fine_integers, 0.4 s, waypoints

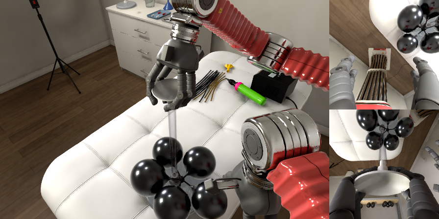R 605 -304 425, 30 32 -90, -71 71 2, 17, tips 19 -19 143, 18 14 142, -18 17 143, -18 -23 143. L 463 -90 293, 0 0 -100, 0 -100 0, 126, tips 18 74 147, 18 -74 147, -18 -74 147, -18 74 147. Camera 612 93 759, 0 -75 -67, -100 5 -5
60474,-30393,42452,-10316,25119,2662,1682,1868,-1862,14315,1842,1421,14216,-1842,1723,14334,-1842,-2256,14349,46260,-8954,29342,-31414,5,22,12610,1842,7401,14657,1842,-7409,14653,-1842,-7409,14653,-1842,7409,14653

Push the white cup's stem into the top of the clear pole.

60468,-30406,40452,-10333,25068,2662,200,1864,-798,14007,1842,-726,13434,-1842,-824,13348,-1842,680,13306,46284,-8940,29308,-31415,4,14,12610,1842,7401,14657,1842,-7409,14653,-1842,-7409,14653,-1842,7409,14653
